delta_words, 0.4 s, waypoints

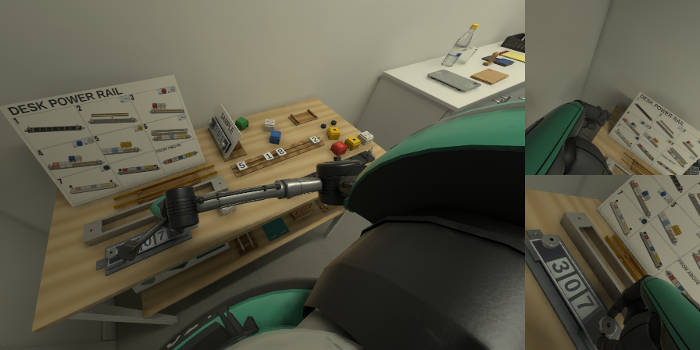R -229 498 223, -1 100 0, -79 -1 61, 15, tips 15 26 125, 16 66 126, 6 45 69, -10 41 62, -21 41 55. L -477 51 36, 42 57 70, 91 -25 -34, 96, tips 15 12 123, 21 -106 124, 4 -106 125, -13 -107 122, -28 -104 102. Base. Head -34 49. Camera 537, 2 78 63, 100 -2 0

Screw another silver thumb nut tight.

R right 0 close 9t484507500i515493500m500500500r500500500l500500500 L right 0 B500500500
